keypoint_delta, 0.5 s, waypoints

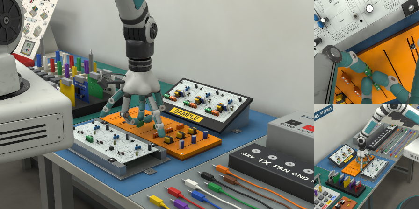R -42 459 1157, 0 100 0, 65 0 76, 17, tips 0 -16 133, 105 -34 135, 10 13 133, -10 14 133, -105 -34 135. Base. Camera 488, 0 33 94, 100 -1 0

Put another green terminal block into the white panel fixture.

R422477487523501495480501504t500501499i500500500m499499500r502499499l500500500
